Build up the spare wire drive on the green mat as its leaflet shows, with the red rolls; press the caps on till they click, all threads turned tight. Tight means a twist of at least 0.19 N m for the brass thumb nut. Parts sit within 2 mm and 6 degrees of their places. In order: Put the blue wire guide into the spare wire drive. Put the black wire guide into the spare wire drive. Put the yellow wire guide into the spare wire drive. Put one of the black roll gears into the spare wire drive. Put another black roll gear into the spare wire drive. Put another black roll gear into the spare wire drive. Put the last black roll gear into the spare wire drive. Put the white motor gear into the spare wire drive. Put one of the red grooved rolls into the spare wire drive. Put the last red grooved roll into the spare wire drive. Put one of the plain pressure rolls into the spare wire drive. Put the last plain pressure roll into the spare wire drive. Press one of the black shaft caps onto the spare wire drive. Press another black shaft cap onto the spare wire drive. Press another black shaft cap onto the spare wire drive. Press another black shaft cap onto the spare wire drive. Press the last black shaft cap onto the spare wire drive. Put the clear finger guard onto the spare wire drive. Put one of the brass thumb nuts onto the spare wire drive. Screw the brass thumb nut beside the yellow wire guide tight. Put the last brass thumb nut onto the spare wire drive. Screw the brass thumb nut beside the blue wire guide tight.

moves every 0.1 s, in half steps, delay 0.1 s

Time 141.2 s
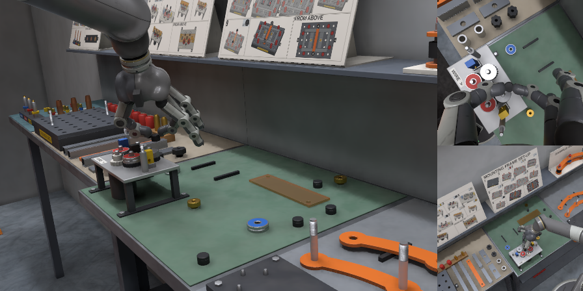C516 R460565507504591541600497495012t500480658i530594676m500515660r470595676e396474408

R489506482
R496506492
hold
hold
hold
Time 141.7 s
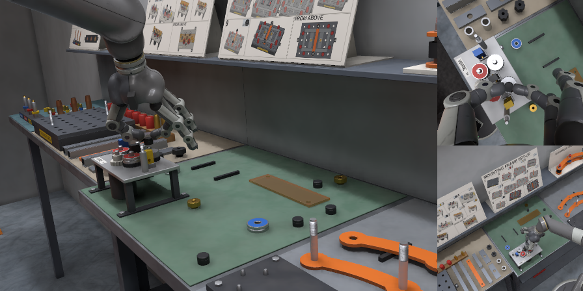C516 R457565503502591540600498498012t500480658i530594676m500515660r470595676e390473407

hold
R499504502500498500500
R499506502
R500510500
R498512499
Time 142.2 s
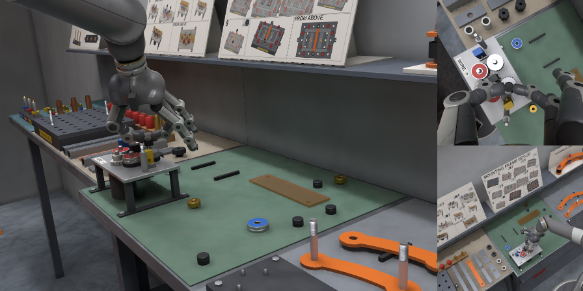C516 R457566503502592540600499499012t500480658i530594676m500515660r470595676e391473407

R500514500
R500516500
R500518500
R500518500
R500516500
